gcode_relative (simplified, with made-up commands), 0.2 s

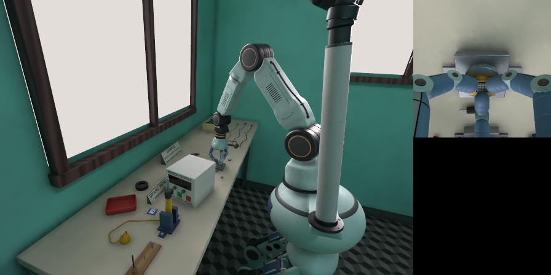R 357 -176 813, 0 0 -100, 43 90 0, 12, tips 0 -14 133, 12 7 133, -12 6 133. Base. Camera 35 777 1343, 36 -86 -36, -91 -40 4

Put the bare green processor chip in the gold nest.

G91 G1 X0.0 Y0.0 Z0.0 A0.0 B0.0 C0.0 S14.0
M100 (thumb) 0.0 -3.1 1.0
M100 (index) 5.0 2.0 2.0
M100 (middle) -5.0 2.0 2.0
